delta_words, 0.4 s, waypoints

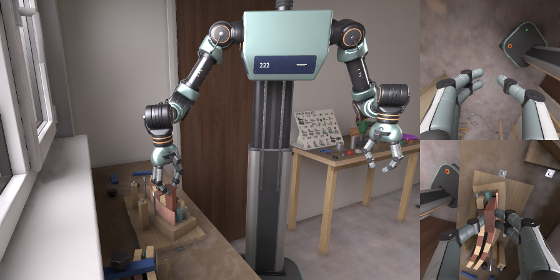R -130 352 772, 8 99 8, -74 11 -67, 12, tips 0 -15 145, 12 15 146, -12 14 147. L 566 303 825, 0 100 0, -61 -1 80, 23, tips 0 21 145, 12 -19 146, -12 -19 146. Base. Camera 1320, 0 25 97, 100 1 0

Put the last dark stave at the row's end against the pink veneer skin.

R left 3 down 26 away 2 ccw 1 tipleft 1 close 12t500514495i500487495m500486494 L right 0 tipaway 0 open 1t500501500i500500500m500500500 B500500500
